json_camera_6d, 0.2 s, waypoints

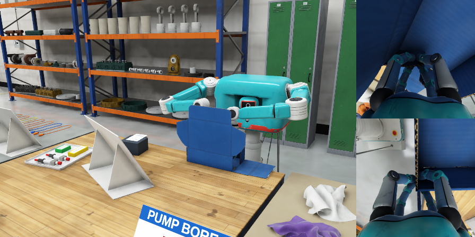R 134 133 1756, 4 97 26, -98 9 -19, 7, tips 0 -8 116, 13 0 119, 0 12 119, -7 0 116. L 260 188 1552, -5 100 9, -69 -10 72, 8, tips 0 11 122, 10 0 123, 0 -10 122, -10 0 122. Base. Camera 1454, -2 -96 -26
{"right": {"position": [0.134, 0.133, 1.756], "rotation": [0.204, 0.247, -0.947, -0.978, 0.086, -0.188], "gripper": 0.007, "thumb": [0.000, -0.008, 0.116], "index": [0.013, 0.000, 0.119], "middle": [0.000, 0.012, 0.119], "ring": [-0.007, 0.000, 0.116]}, "left": {"position": [0.260, 0.188, 1.552], "rotation": [-0.723, 0.025, -0.690, -0.689, -0.095, 0.719], "gripper": 0.008, "thumb": [0.000, 0.011, 0.122], "index": [0.010, 0.000, 0.123], "middle": [0.000, -0.010, 0.122], "ring": [-0.010, 0.000, 0.122]}, "base": [0.000, 0.000, 0.000]}

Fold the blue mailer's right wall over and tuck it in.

{"right": {"position": [0.134, 0.133, 1.756], "rotation": [0.203, 0.248, -0.947, -0.979, 0.088, -0.187], "gripper": 0.000, "thumb": [0.000, -0.006, 0.114], "index": [-0.004, 0.000, 0.108], "middle": [0.000, -0.005, 0.107], "ring": [0.003, 0.000, 0.109]}, "left": {"position": [0.260, 0.189, 1.552], "rotation": [-0.723, 0.026, -0.691, -0.689, -0.097, 0.718], "gripper": 0.012, "thumb": [0.000, 0.012, 0.122], "index": [0.012, 0.000, 0.123], "middle": [0.000, -0.013, 0.122], "ring": [-0.011, 0.000, 0.123]}, "base": [0.000, 0.000, 0.000]}
